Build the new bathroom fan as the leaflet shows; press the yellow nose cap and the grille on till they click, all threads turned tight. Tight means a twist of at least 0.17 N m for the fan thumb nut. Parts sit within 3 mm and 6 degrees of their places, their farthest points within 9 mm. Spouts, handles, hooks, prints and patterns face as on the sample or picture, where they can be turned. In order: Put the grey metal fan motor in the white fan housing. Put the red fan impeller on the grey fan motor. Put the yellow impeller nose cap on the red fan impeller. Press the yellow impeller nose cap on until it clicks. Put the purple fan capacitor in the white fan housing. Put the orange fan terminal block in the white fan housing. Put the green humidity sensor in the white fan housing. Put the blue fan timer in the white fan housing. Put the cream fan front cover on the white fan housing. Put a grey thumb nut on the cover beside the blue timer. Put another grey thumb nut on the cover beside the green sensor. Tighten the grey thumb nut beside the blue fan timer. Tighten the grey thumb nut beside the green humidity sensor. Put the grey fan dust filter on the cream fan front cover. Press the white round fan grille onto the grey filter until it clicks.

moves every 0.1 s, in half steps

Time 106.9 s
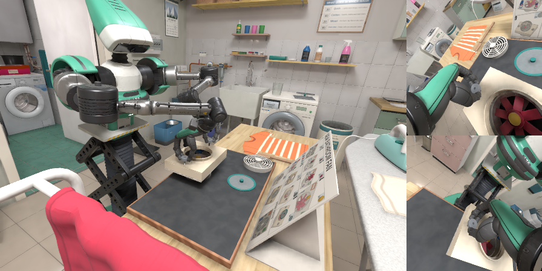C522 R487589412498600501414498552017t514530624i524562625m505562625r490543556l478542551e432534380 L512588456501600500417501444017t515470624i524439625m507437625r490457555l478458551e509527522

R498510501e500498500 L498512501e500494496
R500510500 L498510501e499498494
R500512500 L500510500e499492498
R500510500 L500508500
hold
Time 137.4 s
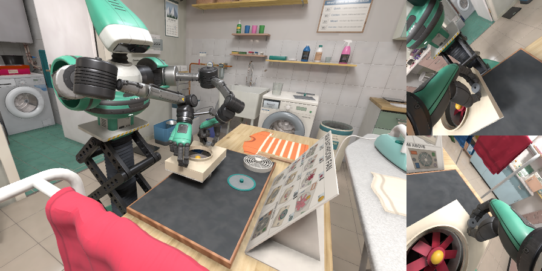C522 R487593413500600500489500401023t516529625i523568626m505565626r490543556l478542551e432519381 L511592456499600499586500449023t515472624i523433625m506434625r490457556l478458551e508528516

Rt500493500i500507500m500507500r500499502l500499504 Lt500507500i500494500m500493500r500501502
R500498500i501504500m501506500r500498506l500499503 Li500496500m500495500r500502506l501502505
Rr500499504l501499506 Li500499500r500501504l501501504
Rr500497504l501499504 Lr501502504
Rr500498503l501499504 Lt500500501r500501505l501500504
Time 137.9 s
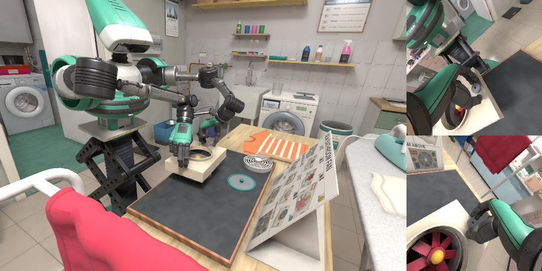C522 R487593413499600500489500401036t515522625i524573626m506572626r490541561l479540557e432520381 L511592456499600499586500449035t515478624i523428625m506428625r490459561l478460555e508528516

Rr500499503l500500502
Rr500500502 Lr500499503l501501503
Rr500500502l500500501 Lr500500502
Rr500501502 L500498500r500500501l500500501
R498498501500492500500 L500496500500492500500
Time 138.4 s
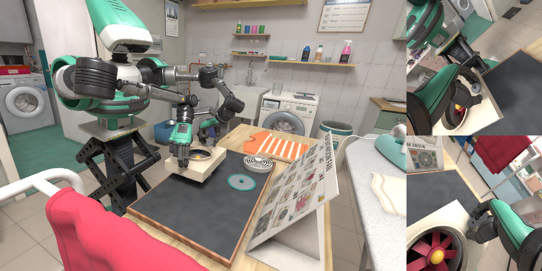C522 R487593413499600500490500400036t515522625i524573626m506572626r490540565l478539559e432519381 L511592456499600499586500449035t515478625i523428625m506428625r490460566l479461560e508528516

R500492500503452501500 L498490501499452498500
R501484497503410501500e444472460 L496486502501410497500e508494569
R499480498500388500500e422468450 L499482503500388500500e506490590
R498482501502384499500e406480447 L498480501500382500500e500486603
R498488501502384499500e398498447 L498488501498382501500e492488610
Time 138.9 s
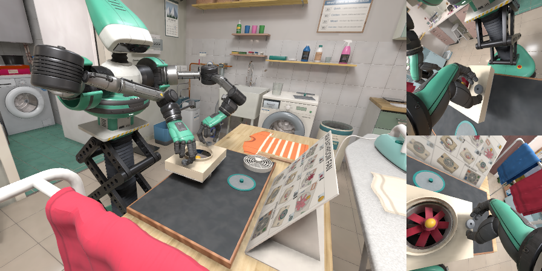C522 R487589412498600501571502429036t515522625i524573626m506572626r490540566l478539560e416514371 L511588456501600500594499534035t515478625i523428625m506428625r490460566l479461560e509527534

R499494498502386499500e396510452 L500494500498384501500e484488607
R499500498502392499500 L498498501498390501500
R500498500503398496500e427506479 L498498501498398501500e484494554
R499500498504410498500 L498498501498410501500e477472561
R501498497502424499500 L498498501497422499500e479458541
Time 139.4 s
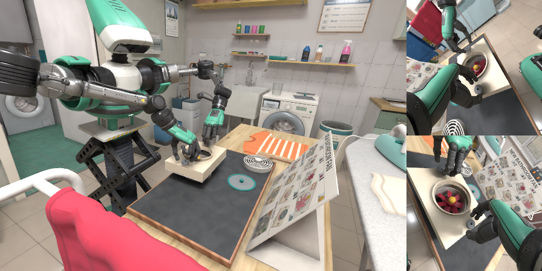C522 R487589412498600500599502516036t515522625i524573626m506572626r490540566l478539560e396516364 L511587456500600500528500596035t515478625i523428625m506428625r490460566l479461560e504522556

R504496498502430499500 L500496500497430499500
R501500497504432498500 L498502501498432501500e485458510
R501500497504434498500 L497502499500432500500e491472505
R501500497502434499500 L497500499500434500500
R503498501500432500500 L499498498500432500500
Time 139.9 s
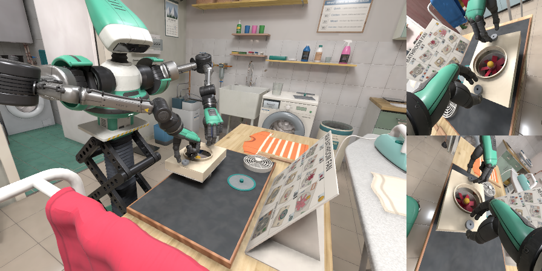C522 R487589412498600501571501571036t515522625i524573626m506572626r490540566l478539560e396520363 L510588456499600499466501594035t515478625i523428625m506428625r490460566l479461560e501514560

R501500502500424500500e540524506 L502498499500424500500
R500500500502414499500 L502498499500414500500
R500500500502406499500 L502500499500406500500
R500500500502396499500e583518530 L502500499502394499500e522488408
R500502500501388497500 L502502499502386499500
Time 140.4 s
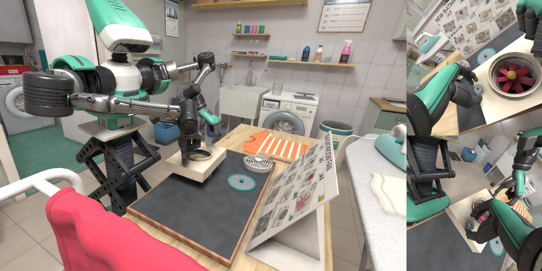C522 R487589412499600501491498600036t515522625i524573626m506572626r490540566l478539560e412527367 L511588456499600498406500534035t515478625i523428625m506428625r490460566l479461560e504511547

R501508502501384497500e595508552 L502508499502384499500e512496381
R501514502500382500500e593508561 L500514500502382499500e508506382
R501516502498382501500e581508563 L498516501502382499500e502520392
R500516500497398499500e561504553 L497516499503398501500e499528416
R502508499497442499500e534496532 L497508499503440501500
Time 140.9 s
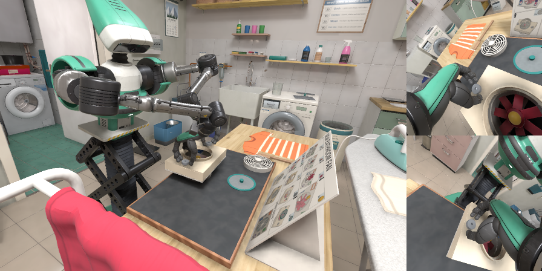C522 R487592412499600502412498547036t515522625i524573626m506572626r490540566l478539560e433529381 L511591455500600499420499440035t515478625i523428625m506428625r490460566l479461560e506514519

hold
hold
hold
R499500498t500504500i500494500m500495500 L498500501499502503500t500496500i500503500m500504500
R500502496498502496500t500510500i500488500m500490500 Lt500490500i500508500m500509500
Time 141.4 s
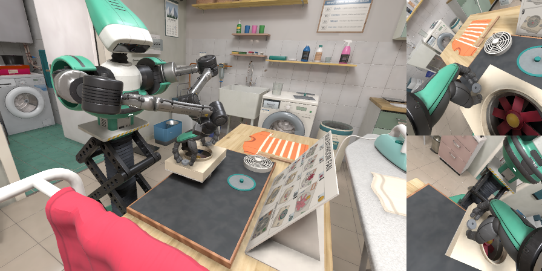C522 R487592412499600501411498545031t516523625i524570626m506570626r490540566l478539560e435529382 L510591456499600499422499438032t515476625i523430625m506430625r490460566l479461560e506515518

Rt500505499i500496499m500497499 L500500500500502500500t500489500i500511500m500511500
R500500500499510498500t501518495i499490497m500491497r500500498l501500498 L499500498500510500500t500494499i500502500m500502499
R498498501500544500500t500501499i500497499m500498499r499500500l501500500 L500500500500544500500t502482494i499506498m500507497r500500498l500500498
R498498501500580500500t501514496i499489498m499491498r500500499l500500499e458502461 L498500501498580501500t504469486i498513495m499514493r500500497
R500498500500598500500t502526490i498484495m499485494r500500497l500500498 L498500501498598501500t504463482i498518494m499518492l501500497
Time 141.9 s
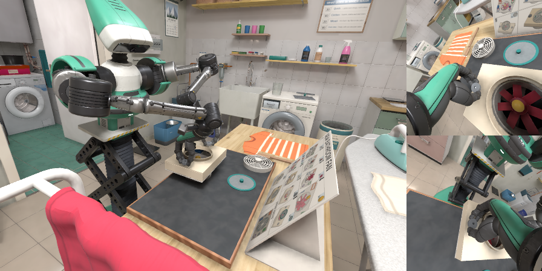C522 R487593412500600500436500577018t515530624i524562625m506564625r490540565l479539559e429529378 L510592455499600499403498474017t516468624i524435625m506435625r490460564l478461558e507514524

R500498500500604500500t504537483i497479492m499480491e425498448 L501498502500604500500i498518493m499518491r500500497e498486591
R500500500502606499500t505538482l501501497 L501498502499606498500t503464482i497519493m499520491r500500497l501499497
R499498498502606499500t505538481i496481492m499481491r500500497e410488454 L500498500497606499500e486502604
R499498498501606497500t505536483i495482493l501501498 L498498501498606501500r500500497l500500498
R499498498499604498500t504533485i495483493m499482492r500500497l500500498e418474472 L499498503498602501500t503465483m501518492l500500498
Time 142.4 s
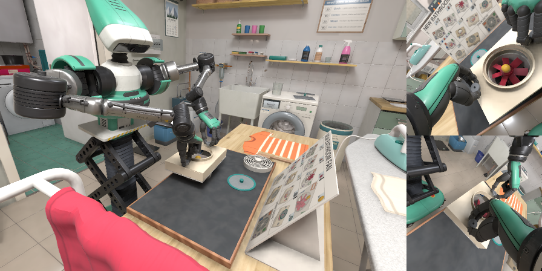C522 R487593411500600499529501596016t515531624i525561625m506564625r490540560l479540555e408528365 L510592456499600500426499567016t516467624i523436625m504436624r490460560l479460555e504513550

R500498500502592499500t504530487i496484494m499484493r500501497l500500498 L501498502498590501500t503467484i498518494r500499497l500500498
R498500501502578499500t504528489i497485495m499485494l500500498 L502500499498578501500
R498500501499572498500t503526490i497487495m499486494r500501498l500501498e470456499 L502500499498572501500t502468485i498516494m501517492r500499498l500499498
R500500500499568498500t503524492i497488496m500487495l500501498 L502498499498566501500t502469486m501516493r500499498e498506508
R498500501500564500500t503522492m500488495r499501498 L502498499498564501500t502470487i498514495e505536509
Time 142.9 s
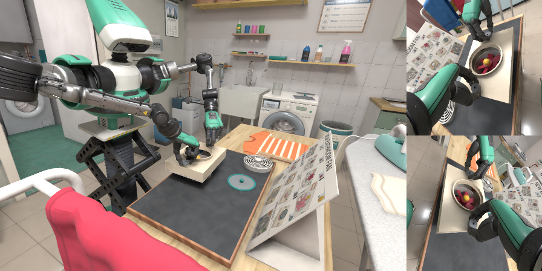C522 R487593412500600499584500554017t515530624i524561625m507564625r490541557l478541552e396518363 L511592456499600500486500599017t516468624i523437625m507436625r490459557l478459552e501514558

R498500501501564502500t503521492i498489496m499489495l500501499e493492499 L502500499498564501500t501471487m499515493r500499499l500499499
R498500501500568500500t503521493r500501499e494524494 L500500500500570500500t502471488m499515494r499498499e506520499
R497500499500576500500t503522492r500502499e502534492 L497498499499578498500i499513495e515536473
R499500498500584500500t504526490i497487495m500487494 L497498499500584500500t502472488
R502500499499594498500 L498500501498594501500
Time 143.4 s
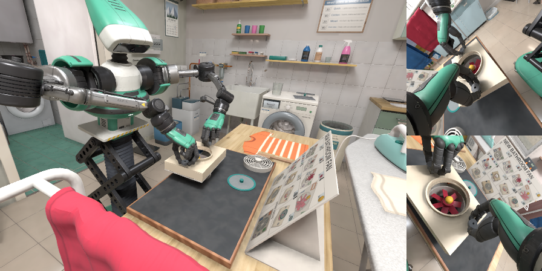C522 R487593412500600500599500487017t516531624i524561625m506564625r490543556l478542551e397521363 L511592456499600500554500584017t515468624i524437625m507435625r490457556l478458551e505525554

R500500500499604498500t504527489i497486494m500486494e576498522 L500500500498602501500e523524421
R500500500500608500500t504528489i497485495 L500498500498606501500
R500500500498606501500 L499498498500606500500e513508404
R500498500498606501500t503529488i497485494m499485494e594504546 L499500498499606498500
R498500501499608503500m499486494 L500498500499606498500
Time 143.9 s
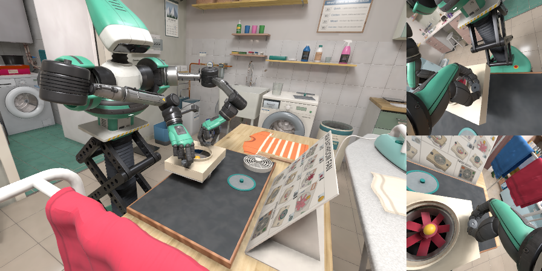C522 R488593412501600500544500410016t516530624i523561625m506563625r490543556l478542551e419521371 L511592456499600499600501501017t515468624i525437624m507435625r490457556l478458551e509529531

R499500503499608503500t503527489i498485494m499487494e579512552 L500498500501606497500e494496410
R499500503499596503500t503526490i498486495e563488552 L500500500501596497500
R497498504499558503500 L500498500502558499500
hold
R497498504501504502500
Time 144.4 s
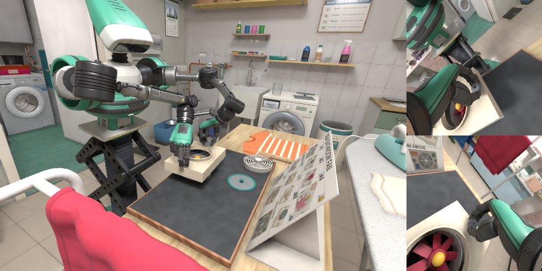C522 R487593412500600500490500401016t516531624i524561625m506564625r490543556l478542551e432521381 L511592456498600499586501449017t515468624i525437624m507435625r490457556l478458551e508529516

L500498500501500497500
R498500501500500500500t503525491m500487495
hold
Ri498487495
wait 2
Rt502523492m499488495
L499496503t504472488m499516492
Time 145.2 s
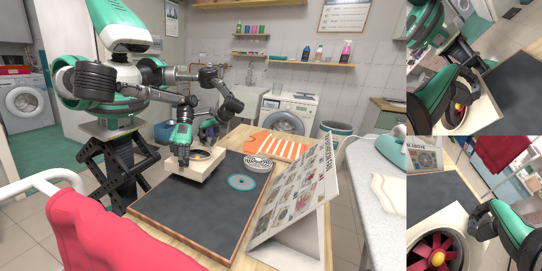C522 R487593412500600500489500401017t516531624i524561625m506564625r490543556l478542551e432521381 L511592456499600500586501449017t515468624i525437624m507435625r490457556l478458551e508529516

hold
hold
Rt502523492i497488496m500489495 Lt503473489m498515493
Rt501511497i499494498m500495498e503488505 L500496500t501487496i498506498m499508497
Rt500499500i501500500m500500501 Lt500501500i500499500m501500500
Ri500501500m500501500 Lm501499500
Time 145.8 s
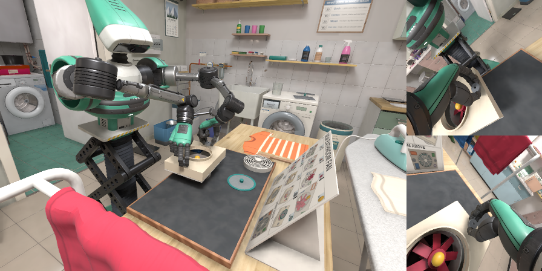C522 R487593412500600500489500401018t516530624i525562625m506564625r490543556l478542551e432520381 L511592456499600500586501449019t515469624i524436625m507435625r490457556l478458551e508529516

Rt500498500i500501500m500502500e502494504 Lt500501500i501499500m501498500
Rt500498500i499502500 Lt500501500i500498500m500498500
R500498500t500497500i500503500m500503500 Lt500502500i500497500m500497500
Rt500493500i500510500m500507500r500499502l500500502 Lt500508500i499493500m499494500r500501502l500500502
R500498500t500494500i500508500m500506500r500498506l501498505 Lm499496500r500502506l501502505
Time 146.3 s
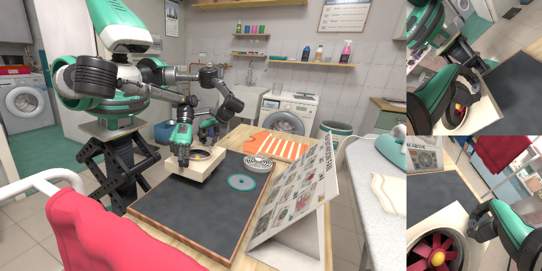C522 R487593412500600500489500401027t516525624i524567626m506568625r490543556l478542551e432519382 L511591456499600500586501449027t515473624i525432625m507430625r490457556l478458551e508529516

Rr500498504l501497505 Lt500505500i499497501r500501504l500502503
Rt499499500m500501500r500498507l501498505 Li500499501r501503504l501502505
Rl500500503 Lr500502504l501501504
Rr500499505l500500503e499486503 Ll501501504
Rr500500502 Lr500500502
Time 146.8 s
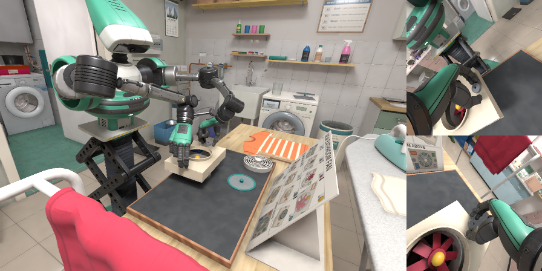C522 R487593412500600500489500401036t515521624i524572626m506572625r490540565l478540558e432518382 L511591456499600500586501449035t515478624i524428626m507428625r490461564l479461558e508529516

Rr500500501 Lr500500502l500500501
R498494501500470500500 L498494501499470498500r500499501
R498486501501422502500 L498488501499424498500r500499501e508494560
R496480502503394501500 L497482504499394498500r500499501e507488587
R496480502502386499500 L496480502500384500500e502488602
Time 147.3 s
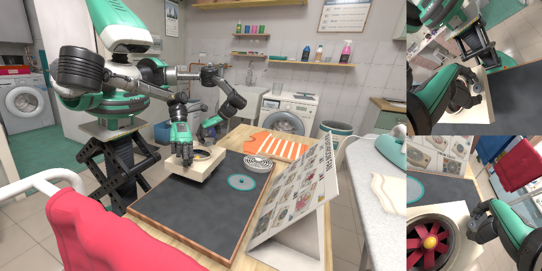C522 R487590412499600501537501407036t515521624i524572626m506572625r490540566l478539559e424513376 L511589456501600500600499493035t515478624i524428626m507428625r490460565l478461559e509527527

R496486500499384498500 L498484501498382501500e496492608
R497496499500384500500 L500494500498382501500e488494610
R499498498500388500500 L500498500498388501500
R499498498502396499500 L500496500498396501500e476480584
R499500498502406499500 L498498501498404501500
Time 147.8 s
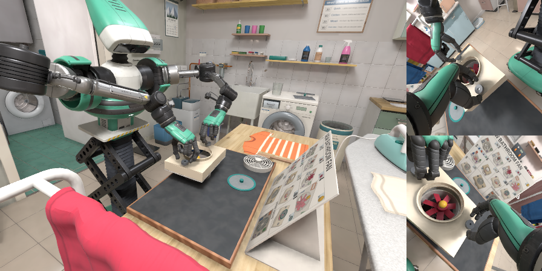C522 R487589412499600499599501486036t515521624i524572626m506572625r490540566l478539559e399515364 L511587456500600500555500583035t515478624i524428626m507428625r490460566l478461559e505524553

R502498499502416499500 L498498501498416501500e479468548
R502500499502426499500 L498500501498426501500
R503500496502430499500 L500500500500430500500e485462518
R503498496502432499500e500544491 L497498499500432500500e491478509
R502498499502432499500e510570492 L496498500500432500500e495504507
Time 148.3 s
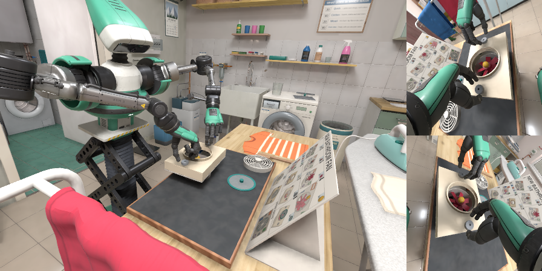C522 R487588412500600500584501554036t515521624i524572626m506572625r490540566l478539559e394520362 L510587456500600499488501599035t515478624i524428626m507428625r490460566l478461559e501516561

R499502498502430499500e518574495 L497502499500430500500e505530504
R502502499500424500500e533562502 L501502497499424498500e510546492
R500512500500412500500 L504510498500410500500e520556471
R502512499500400500500 L504510498500398500500
R500516500500390500500 L501516497500390500500
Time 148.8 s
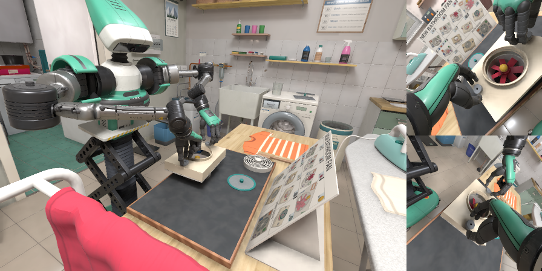C522 R487590412499600500522500597036t515521624i524572626m506572625r490540566l478539559e406534364 L510589456499600499421500562035t515478624i524428626m507428625r490460566l478461559e505526555

R501516502500400500500 L499514498499400498500e525508401
R503510501500442500500 L499508498501442497500
R500502500
L499498503
R498498501499500498500
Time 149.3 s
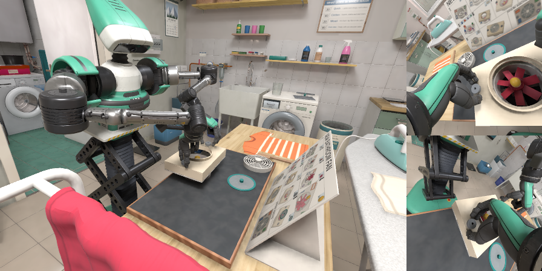C522 R487592412499600501476499597036t515521624i524572626m506572625r490540566l478539559e417537369 L510591456500600498402501520035t515478624i524428626m507428625r490460566l478461559e508527542

hold
hold
hold
R499500498498500501500t500501500i499498500m500498500 L500502500t500499500i500503500m500501500
R496500497498502501500t500506500i499492500m500493500 L503504501501502502500t500494500i500508500m500507500
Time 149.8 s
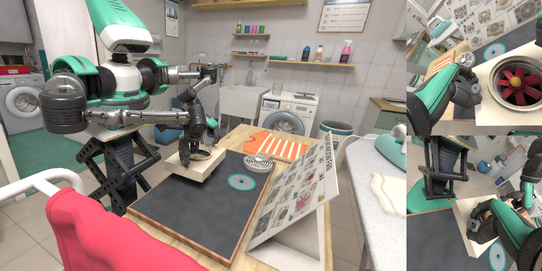C522 R487592412500600501476499597035t515522624i524572626m506572625r490540566l478539559e417537369 L510591456500600499402501520035t515478624i524429626m507428625r490460566l478461559e508527542

Rt500512500i500488500m500488500 Lt500488500i500507500m500512500
R499500498500506500500t500505499i500497499m500498499 L500500500500506500500i499507500m500505500
R500500500500522500500t502518495i499492497m500492496r500500498l501500499e484494491 L500498500500522500500t500496500i499506500m500506500
R500500500500540500500t504530488i497485494m499486493r500500497l501500497 L500500500500538500500t501490497i499507498m499506497r500500499l500500499
R500498500500550500500t505537482i497480492m499481491 L500500500498548501500t503477491i498513495m499513494r500500497l501500497
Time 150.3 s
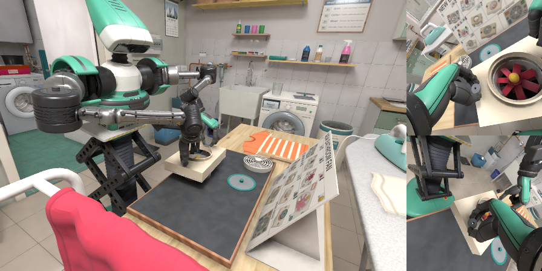C522 R487593411499600500492500600018t515531623i524564625m506564624r490540564l479539558e413536367 L511592456500600499406500535020t515472625i524437626m506436626r490460566l478461559e507527547

R498498501500552500500t505536483m499482492r500500497 L498500501498552501500i498511495
R498498501499552498500i497479492r500500497l500500498e455490484 L498498501499554498500t502476492i498512496m500512495r500500497e487496546
R498498501499552498500l500500498 L498498501499554498500t501476491m500512495r500500497l501499497
R500498500500554500500r500500497l500501498 L500498500498554501500t501475491i498513496m500513495
R500498500502554499500l501501498 L500498500498552501500t501476491r500500497
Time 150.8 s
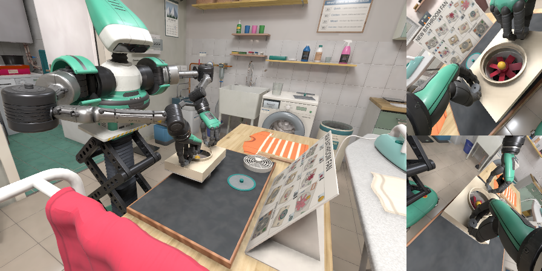C522 R487593411499600500541501591017t514531623i523564625m505563624r490540560l479540554e401534363 L511592456499600499435500576017t516470624i524438625m506437625r490460561l479460555e503528559

R500498500502554499500i498480493m501484493r500501497l500501498 L500498500500552500500t500477492m500512495r500500497l500500498
R500498500500554500500t506534484i498481493l500501498e468480492 L500498500500554500500t500478492i498512496m500511495l500500498
R500498500500554500500 L500498500500554500500t500479493i498511497r500499497e495492512
R498498501500554500500t507532486i497484494m499484493r499501499l500501498 L498498501500554500500t499480493m500510496l500499498
R500498500500554500500t508530487i497485494m498485493 L500498500500554500500t498479493
